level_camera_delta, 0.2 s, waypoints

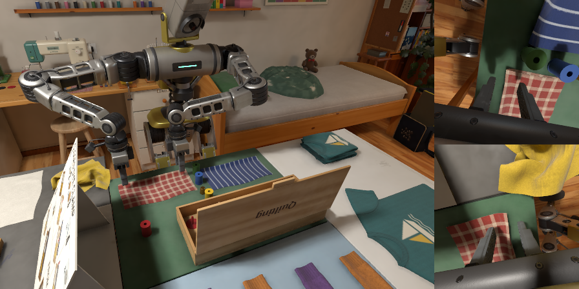R -312 614 742, 2 100 -6, -39 6 92, 38. L -125 613 825, 2 100 -5, 40 -6 -92, 38. Base. Camera 648, 1 53 85, 100 -3 0

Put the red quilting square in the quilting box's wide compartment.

R500521499501499499500 L501521500499500501500 B500500500
